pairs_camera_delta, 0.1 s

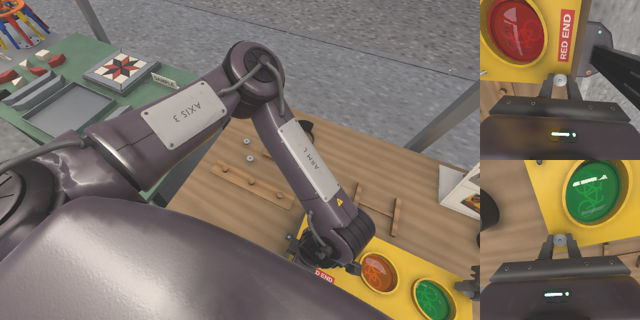R 584 336 535, 1 53 85, -80 -50 32, 25. L 158 273 577, -1 53 85, -48 74 -47, 26. Base. Camera 742, 0 -53 -85

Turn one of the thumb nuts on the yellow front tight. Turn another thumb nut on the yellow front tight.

R: position x=-1 y=+0 z=-1 rotation rx=+0.0 ry=+8.5 rz=+13.7 grip=-6 | L: position x=+2 y=+0 z=-1 rotation rx=-0.3 ry=+8.9 rz=+13.4 grip=-6 | base forward=+0 left=+0 turn_left=+0.0
